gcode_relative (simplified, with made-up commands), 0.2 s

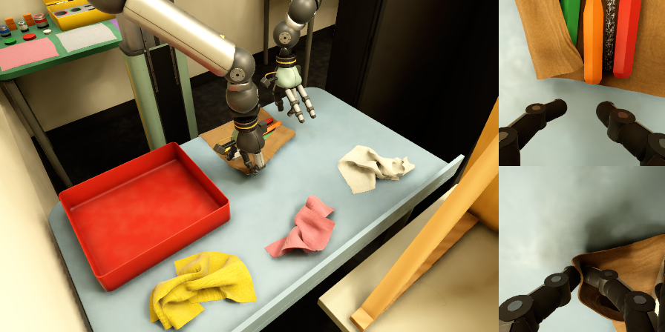R 567 -43 42, 7 6 -100, -100 0 -7, 0, tips 0 -9 146, 23 84 143, 0 6 148, -23 78 145. L 437 187 66, 14 -7 -99, -99 2 -14, 26, tips 0 23 145, 23 -103 129, 0 -21 146, -23 -103 129. Base. Camera 1103 -440 714, -58 41 -70, 60 80 -2

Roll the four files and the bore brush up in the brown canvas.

T2 G91 G1 X3.8 Y-8.3 Z-0.4 A-0.5 B0.8 C0.0 S26.8
